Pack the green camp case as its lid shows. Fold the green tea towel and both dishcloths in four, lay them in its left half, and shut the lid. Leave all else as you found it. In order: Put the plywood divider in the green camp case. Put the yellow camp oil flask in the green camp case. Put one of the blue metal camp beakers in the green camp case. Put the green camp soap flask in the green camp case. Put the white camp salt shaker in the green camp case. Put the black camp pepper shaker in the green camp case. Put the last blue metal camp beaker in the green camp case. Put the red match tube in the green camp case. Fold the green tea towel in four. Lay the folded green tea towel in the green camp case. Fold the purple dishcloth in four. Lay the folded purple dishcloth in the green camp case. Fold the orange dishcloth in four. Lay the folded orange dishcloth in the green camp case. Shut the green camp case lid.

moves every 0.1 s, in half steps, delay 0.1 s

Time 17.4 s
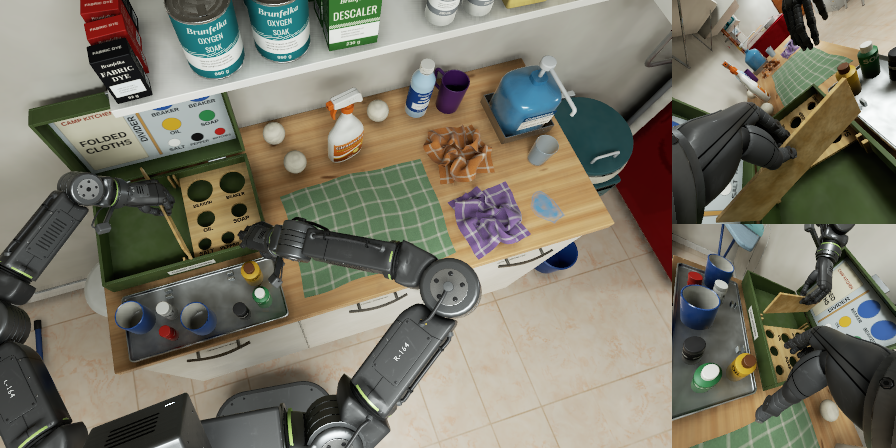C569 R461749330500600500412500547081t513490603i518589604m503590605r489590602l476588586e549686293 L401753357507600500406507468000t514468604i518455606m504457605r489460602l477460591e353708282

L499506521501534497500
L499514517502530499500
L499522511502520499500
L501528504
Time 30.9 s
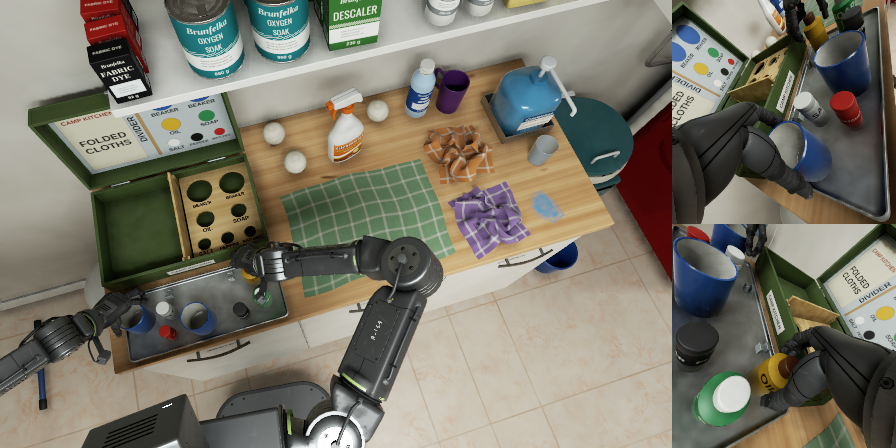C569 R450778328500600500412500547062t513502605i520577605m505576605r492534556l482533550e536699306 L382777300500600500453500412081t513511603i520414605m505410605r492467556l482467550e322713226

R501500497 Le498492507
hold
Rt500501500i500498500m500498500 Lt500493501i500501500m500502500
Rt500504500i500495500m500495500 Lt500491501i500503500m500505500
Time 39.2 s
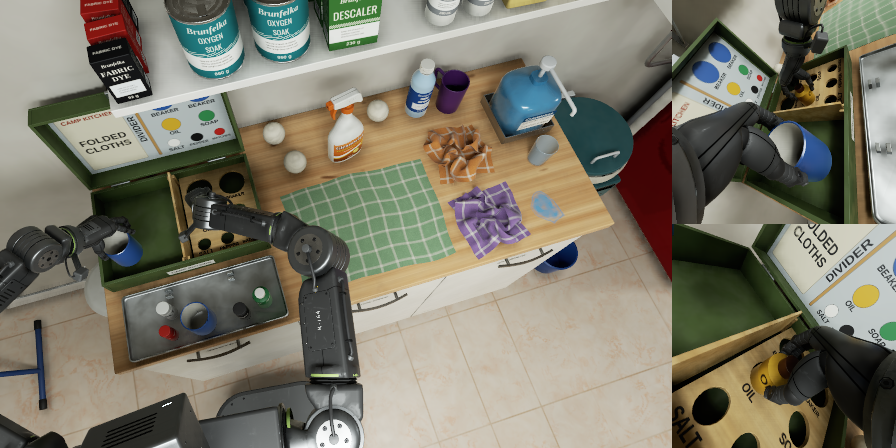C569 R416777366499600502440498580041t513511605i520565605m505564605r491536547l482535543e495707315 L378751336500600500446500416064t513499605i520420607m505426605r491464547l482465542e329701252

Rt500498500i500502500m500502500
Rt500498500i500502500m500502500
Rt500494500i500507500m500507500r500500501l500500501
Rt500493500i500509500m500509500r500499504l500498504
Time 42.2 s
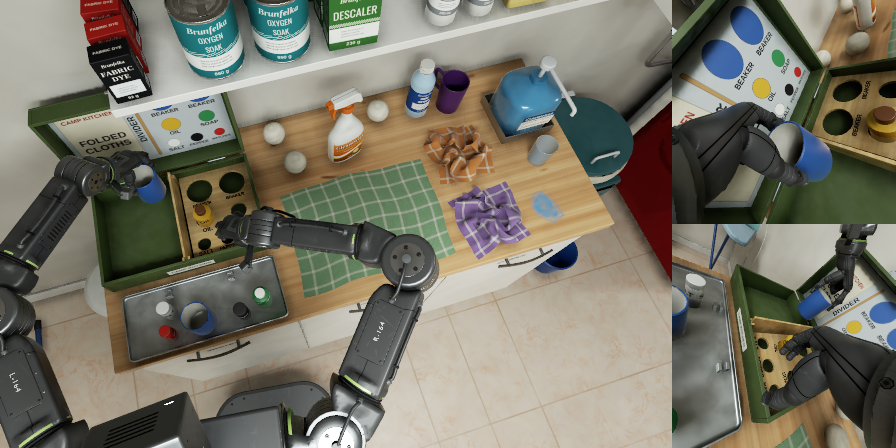C569 R446757338499600501411499545056t513505605i520574605m505574605r492534556l482533550e536694305 L388751379500600499470499405063t513499605i519421607m505426606r491464547l482465542e359702285

R538508412497480499500 L603508531502490499500
R538508412497480499500 L586520524502492499500t499480501i500505501m501514498
R536512417499480498500 L560536516
R529520429500484500500 L532546506504498499500
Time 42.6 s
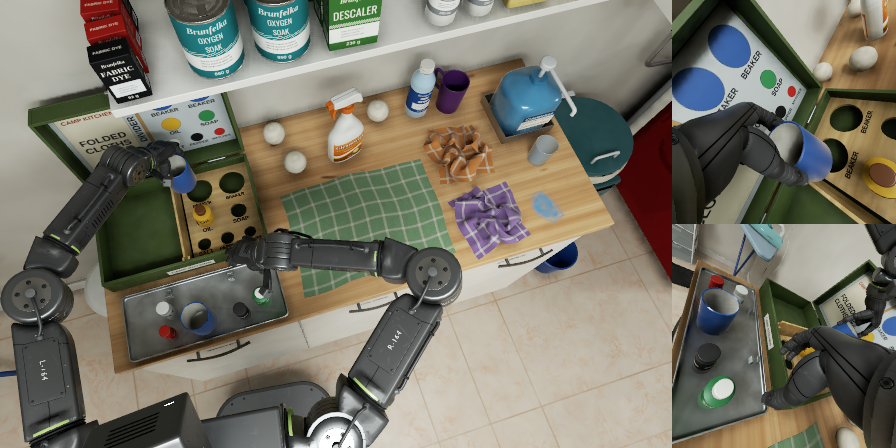C569 R453758323499600500406499534056t513505605i520574605m505574605r492534556l482533550e546696300 L406753385500600500476500403064t513499606i519420607m505426606r491464547l482465542e374702292

R522528444500488500500e524516484 L511550501
R512534465e511514494 L501548497
R503534482497496499500 L499540496
R500528494 L499532496502498499500
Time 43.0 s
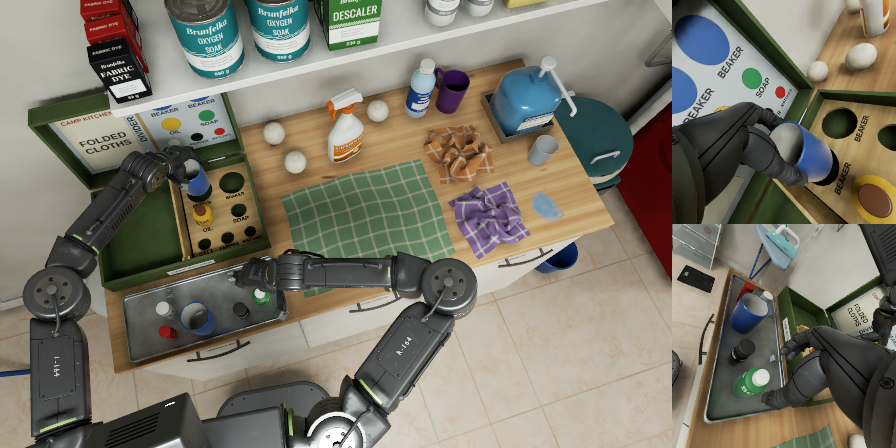C569 R458762313499600501404499526056t513505605i520574605m505574605r492534556l482533550e552698296 L410761387501600501477501403064t512499606i520420607m506425606r491464547l482465542e378707294

R499520498 L499520496
L498510494502500499500
hold
R499500496
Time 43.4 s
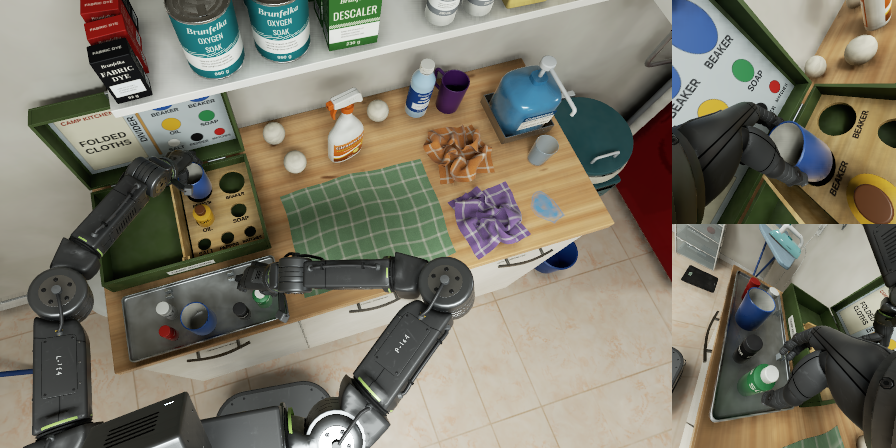C569 R458766313500600500403500526056t513505605i520574605m505574605r492534556l482533550e551700297 L410766387501600502478502402064t512499606i520420607m506425606r491464547l482465542e378709294

hold
hold
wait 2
R497498497 L498498494
Lt501480500
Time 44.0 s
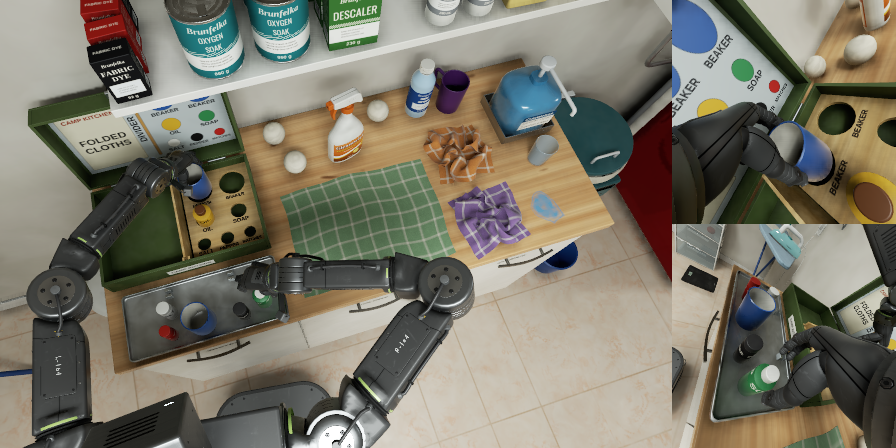C569 R458767313500600500403500526056t513505605i520574605m505574605r492534556l482533550e551700297 L410766387501600502477502403064t512499606i520420607m506425606r491464547l482465542e378710294

hold
hold
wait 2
R499502496 L498500494
R497506497 L496500495
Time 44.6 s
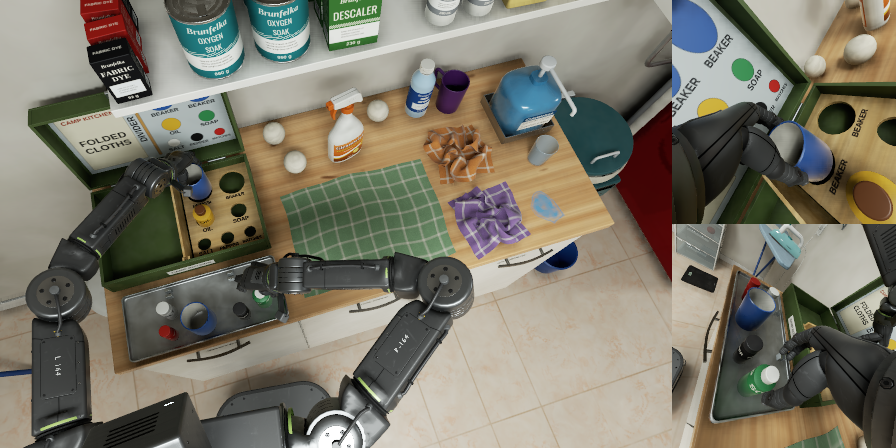C569 R458767313500600500403500526056t513505605i520574605m505574605r492534556l482533550e551700297 L410766387501600502477502403064t513499606i520420607m506425606r491464547l482465542e377709294

R497510497 L496504495
R497512499 L497506497
R499512496 L497508497
R499512496 L499508496
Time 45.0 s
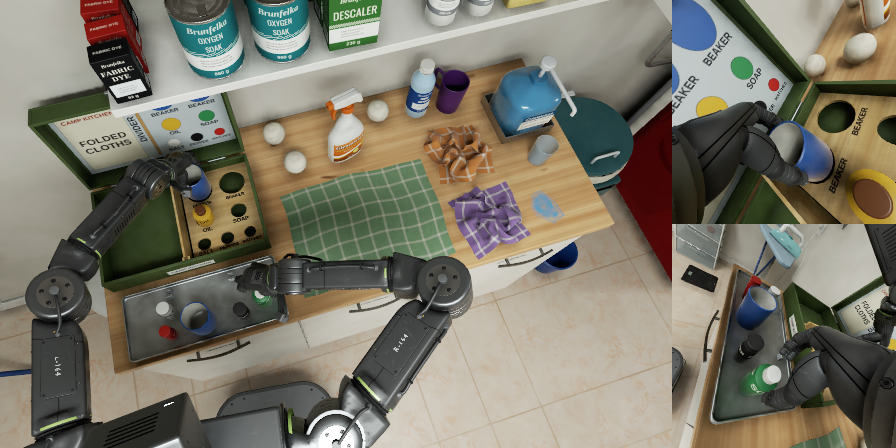C569 R457768313500600500403500526056t513505605i520574605m505574605r492534556l482533550e550701297 L409767387501600502477502403064t513499606i520420607m506425606r491464547l482465542e377710294

R499512496 L499508496
R499514496 L500510494
R499514498 L501510496
R499514498 L499510496
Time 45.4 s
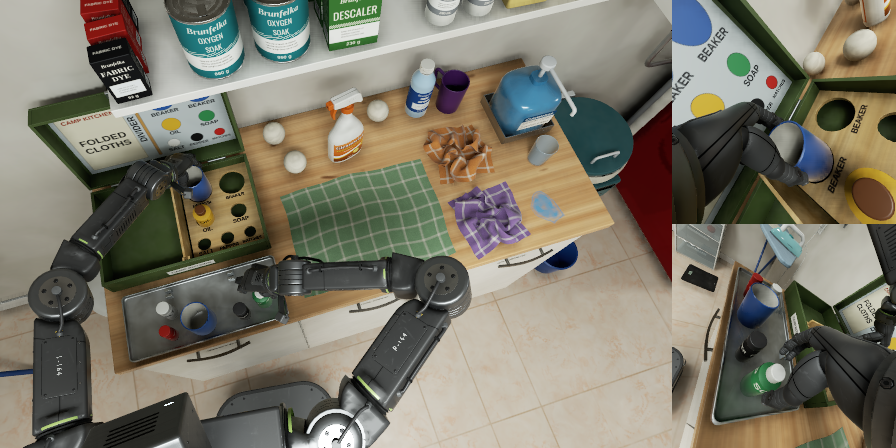C569 R457771312499600500403500526056t513505605i520574605m505574605r492534556l482533550e550702298 L409769387501600502477502403064t513499606i520420607m506425606r491464547l482465542e377711294

R499512498 L499510496
R499512496 L499510496
R499514496 L499510496
R499514496 L499510496
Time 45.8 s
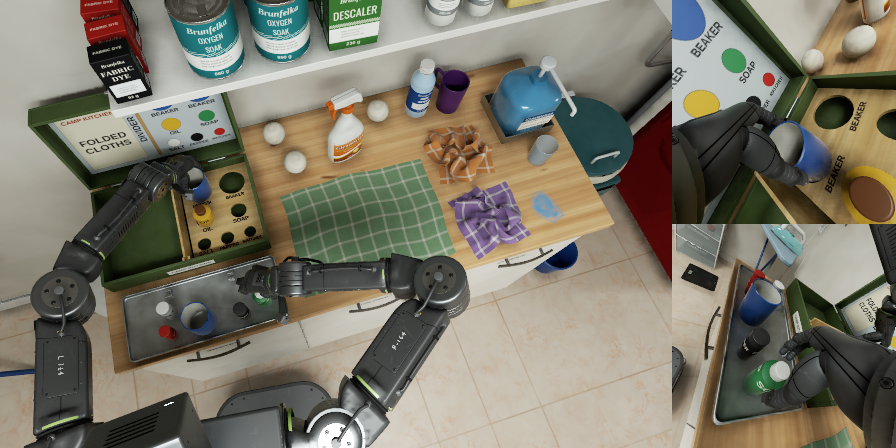C569 R457773313500600500403500526056t513505605i520574605m505574605r492534556l482533550e550704298 L409771387501600502477502403064t513499606i520420607m506425606r491464547l482465542e378713294

R499514498 L499510496
R499512498 L500510494
R499512498 L500510494
R499510496 L500510494
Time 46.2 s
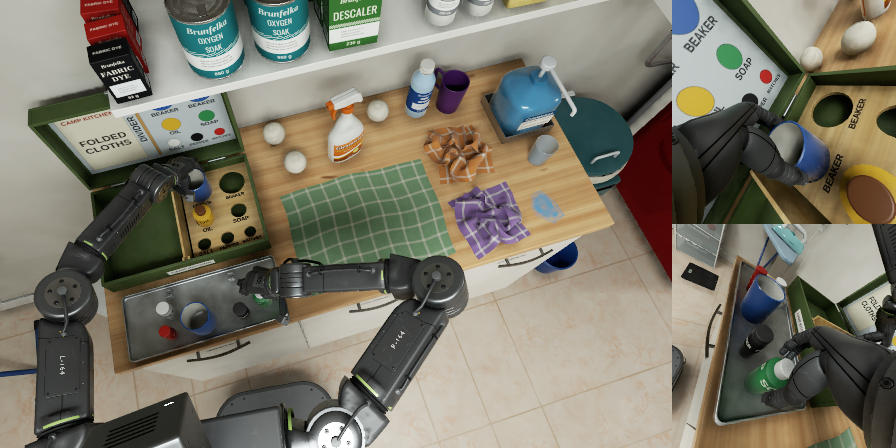C569 R457776313500600500403500526056t513505605i520574605m505574605r492534556l482533550e550706299 L409773387501600502477502403064t513499606i520420607m506425606r491464547l482465542e378714294

R499510496502500499500 L499510496
L499508496
R499504496 L499508496
R499500498 L499498496
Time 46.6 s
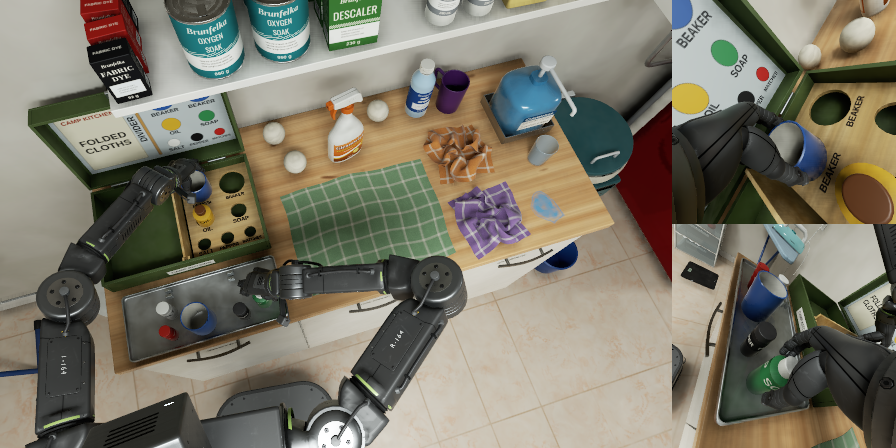C569 R457778312500600500403500526056t513505605i520574605m505574605r492534556l482533550e549707299 L409775387501600502477502403064t513499606i520420607m506425606r491464547l482465542e379715294

hold
hold
hold
R499498496
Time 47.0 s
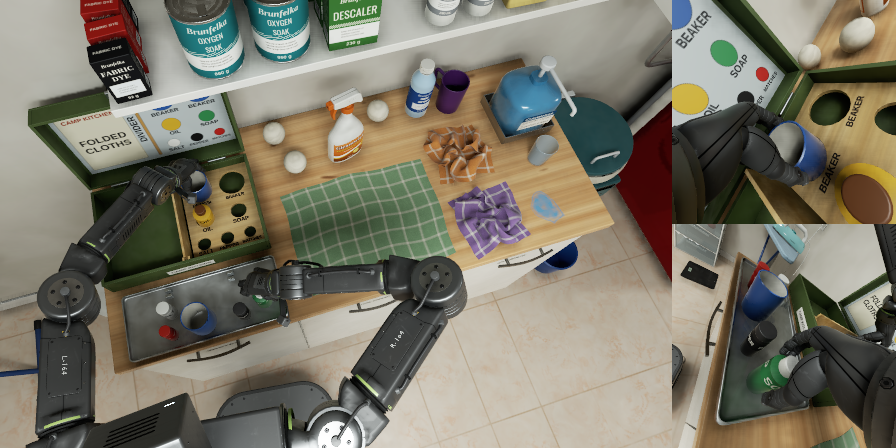C569 R458778313500600500403500526056t513505605i520574605m505574605r492534556l482533550e549707299 L410775387501600502477502403064t513499606i520420607m506426606r491464547l482465542e379715294

hold
Rm500499500 Lt500482501m499513498
Rt500504500i500496500m500495500 Lt500491501i500503501m500507500
Lt500501500i500499500m501500500
Ri500496500m500495500 Lm501499500
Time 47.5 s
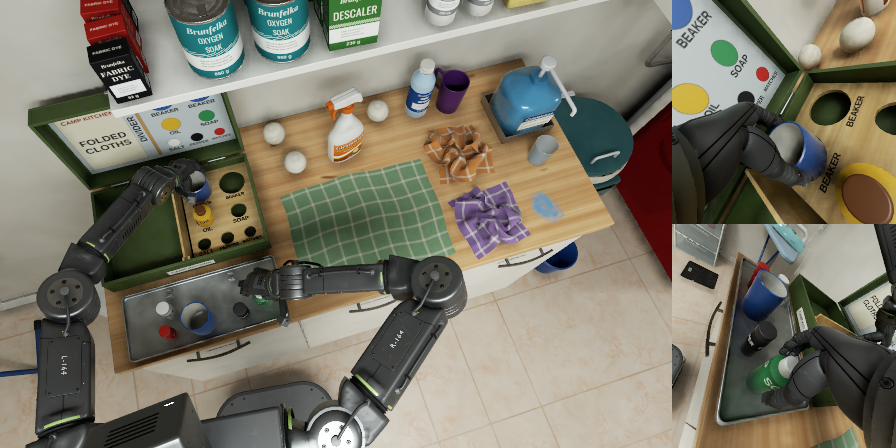C569 R458778313500600500403500526052t513507605i520572606m505571605r492534556l482533550e549707299 L409775387501600502477502403065t513500605i520419607m505425606r491464547l482465542e379715294

Rt500503500i500495500m500495500 Lt500501501i500499500m500498500
Rt500503500m500495500 Lt500501500m500498500
Rt500504500i500495500m500495500 Lt500501500m500497500
Rt500504500i500495500m500495500 Lt500504499i499497499m500489499r500502502l500501503
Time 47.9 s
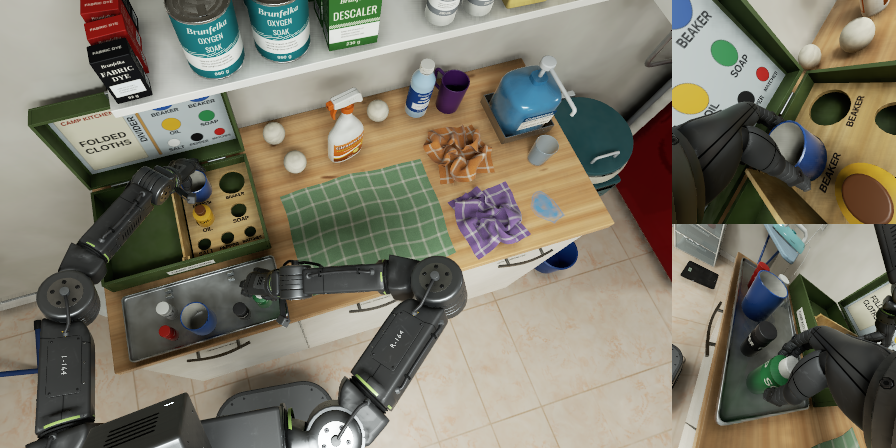C569 R457778312500600500403500526043t513510605i520566606m505565605r492534556l482533550e549707299 L409775387501600502477502403072t513504605i521417606m506422606r491464547l482465542e379715294

Rt500504500i500495500m500495500 Lt500507498i499495498m500488499r500502505l500501502
Rt499504500i500494500m500495500 Lt500507498i499493498r500501504l500501505
Rt499500500i500494500m500500499 Lt500504499r500500503l500501503
Rt500506499i500497499m500497499r500500499
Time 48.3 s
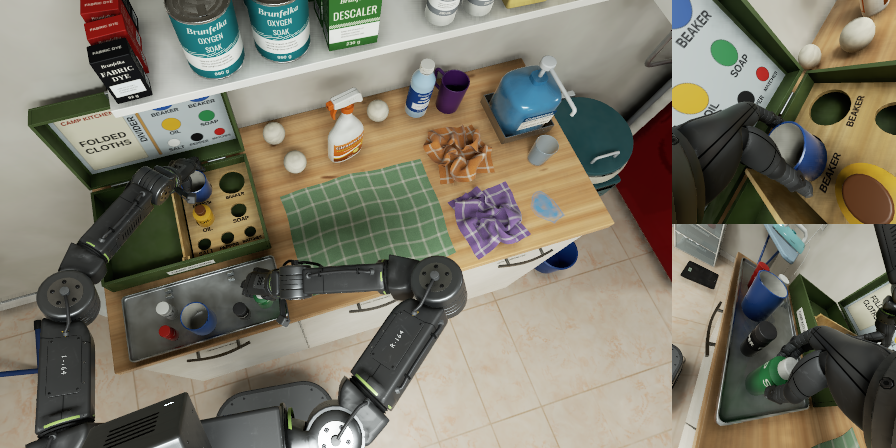C569 R457778313500600500403500526036t513512605i520561606m505561606r492534556l482533550e549707299 L409775387501600502477502403081t513510603i519414605m506411605r491466551l482467546e379715294

Rt501516497i499494498m500493498r500500498l500500498 Li501498499r500500502l501500501
Rt502524495i499492498m500490497r500500497l501500498 Ll501500501
Rt502518496i499492498m500492497 Lr500500502l501500501
Rt502519496i499490498m499491497r500500498l501500498 Lr500500502l500500501
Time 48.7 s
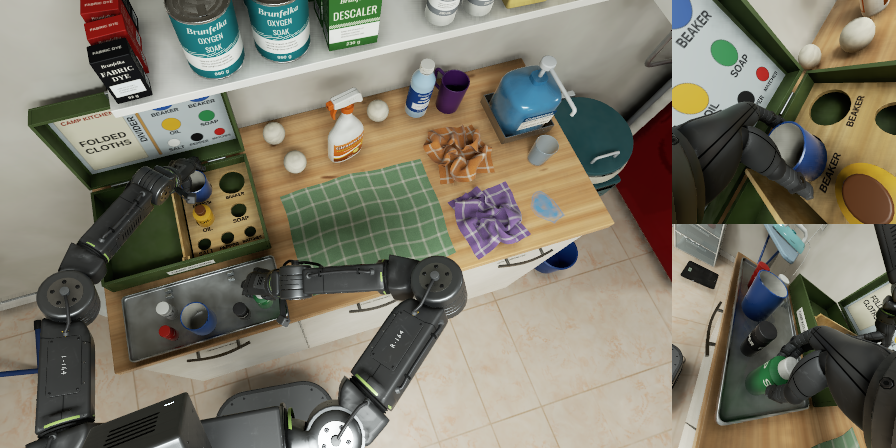C569 R458778313500600500403500526034t513514604i520561605m506560605r492534554l482533548e549707299 L409775387501600502477502403081t513511603i520414605m506410605r491466553l482467548e379715294

Rm499490497r500500498 Lt500499500i500497499l500500502
Rr500500498l500500498
Rt502520496r500500498l500500498 Lr500500501
Rr500500498
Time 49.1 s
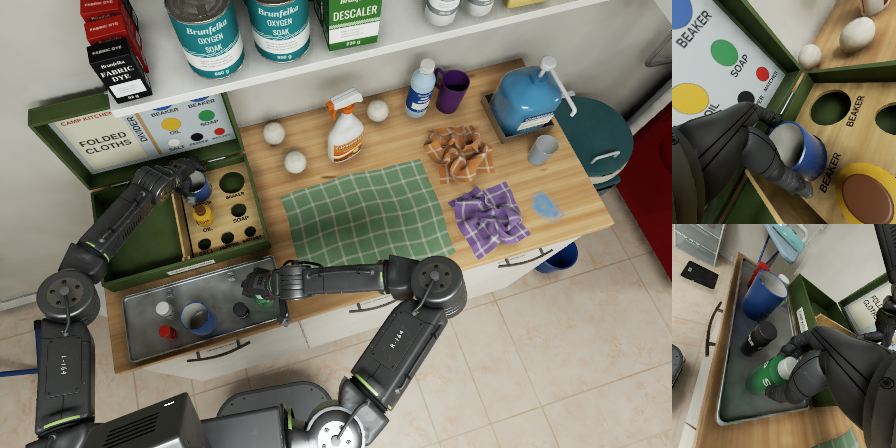C569 R458778313500600500403500526034t513514604i520561605m505560605r492533551l482533546e549707299 L409775387501600502477502403081t513510603i520412605m506410605r492466555l482467550e379715294

Rt502521495i499489497r500500498l500501498
Rm500490497r500501498
Rt501522495
Rr500501499l500501499
Rr500501499
Rt502523494i498489497m500489496
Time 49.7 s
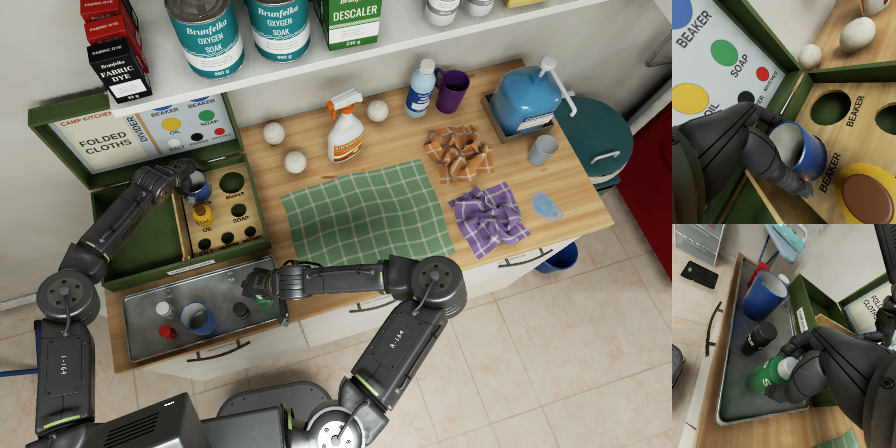C569 R457778313500600500403500526033t513514605i520560605m505560605r492534549l482534544e549707299 L409775387501600502477502403081t513510603i520412605m506410605r492466556l482467550e379715294

R499486496 L499484496
R499468496t502524494i498488497r499501499 L498460494498500501500
R497442499 L494432489
R498422501t502525493m500488496 L489412478496502501500
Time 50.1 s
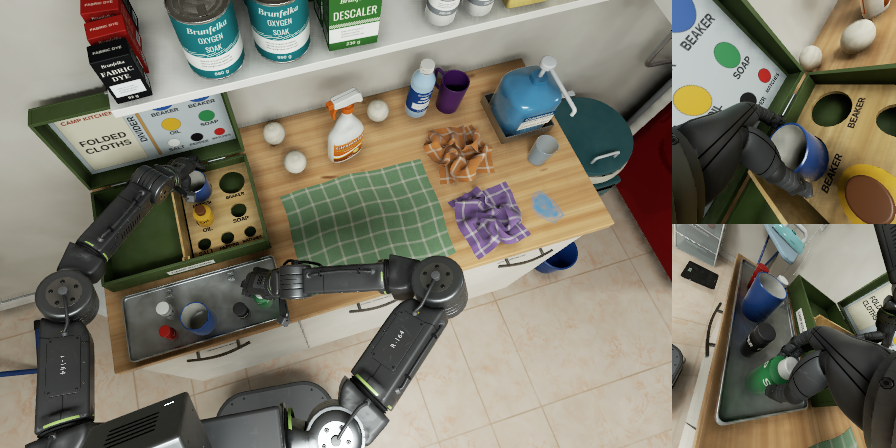C569 R458776312500600500403500526033t513514604i520560605m505560605r492535548l482535543e550706299 L409773387501600502478502403081t513510603i520412605m506410605r492466556l482467550e378714294

R494416515499504498500i499487497 L472416459496506501500
R488422533497512499500 L453438433498512501500e412448464
R481436557500518500500e476460510 L438460415500516500500
R475450571500522500500e468472519 L431474407500518500500
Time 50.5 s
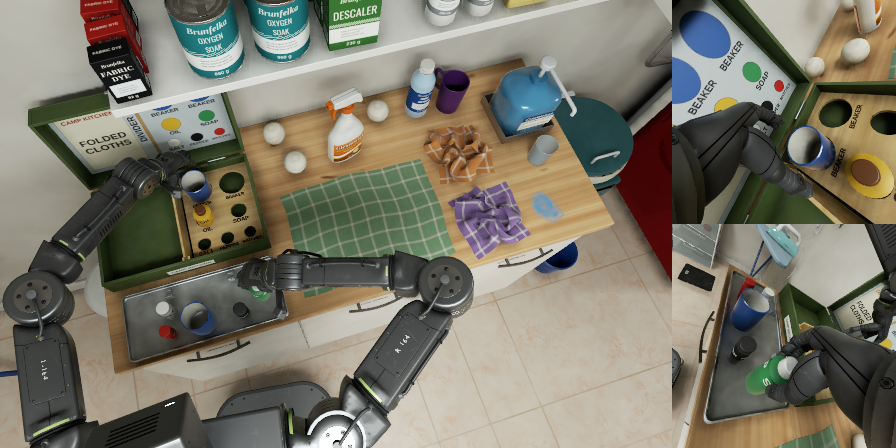C569 R457762315500600500404500528033t513515604i520561605m505560605r491536547l482535543e550699297 L406759381500600500474500403081t513510603i520412605m506410605r492466556l482467550e368705290

R472466581500526500500e460482526 L434478402497518499500
R471482583500528500500e453490530 L443480397497520499500
R471494585502530499500e449494531 L463488392497520499500
R472498587502530499500e445498533 L485496385498522501500
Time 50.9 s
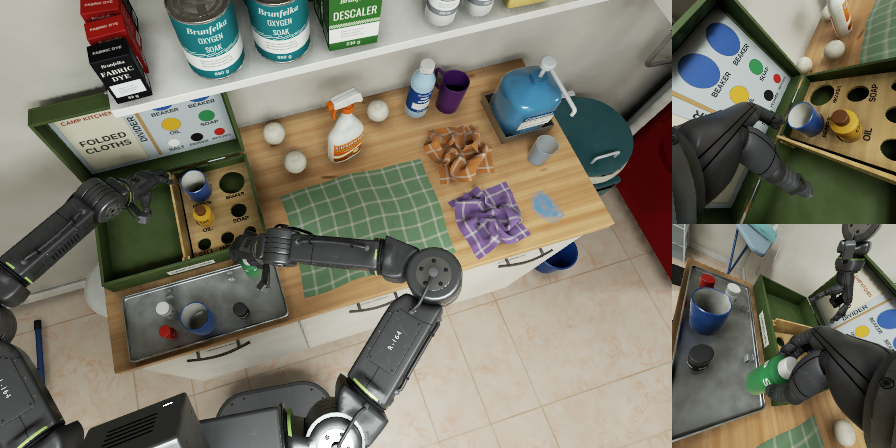C569 R452756329500600499409501542033t513515604i520561605m505560605r491536547l482535543e544695301 L394755365500600501464501407081t513510603i520412605m506410605r492466556l482467550e349699278

R470500588503530501500e443500531 L504502383498522501500
R470500588503528501500e440500530 L513506380497520499500
R470500588503528501500 L516508381497520499500
R470498588502530499500 L518508381497520499500
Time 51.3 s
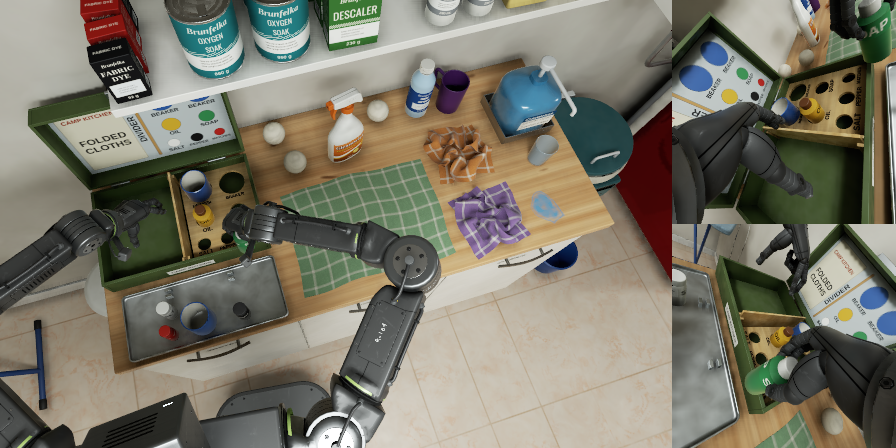C569 R447756345500600499418500557033t513515604i520561605m505560605r491536547l482535543e535694306 L393755345500600501453501412081t513510603i520412605m506410605r492466556l482467550e337698265

R471500585502530499500 L518508381497522499500
R471502585502530499500 L518508381498522501500
R472506583502528499500e428514524 L518508381498522501500
R475512578503528501500e430512519 L518508382498520501500
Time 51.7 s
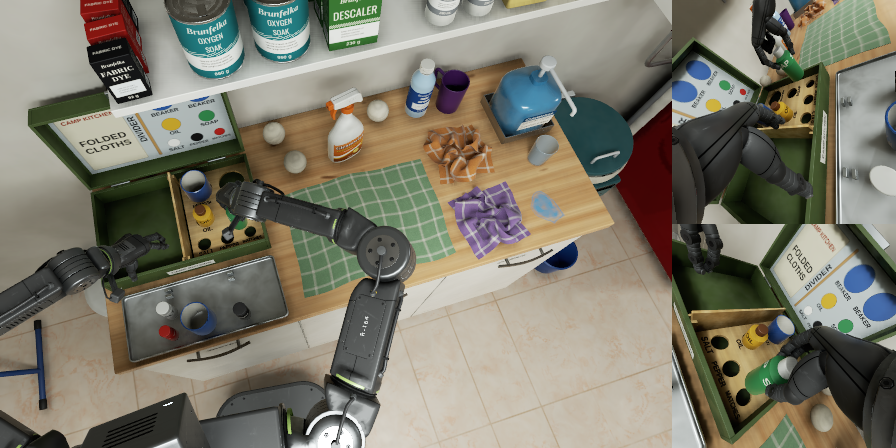C569 R441756360500600499429501571033t513515604i520561605m505560605r491536547l482535543e524695311 L396756325500600501442501418081t513510603i520412605m506410605r492466556l482467550e330700253

R481524559503522501500 L516520396497518499500
R490536535 L514536420497514499500
R498542513 L510550448497510499500
R501542504 L508554474
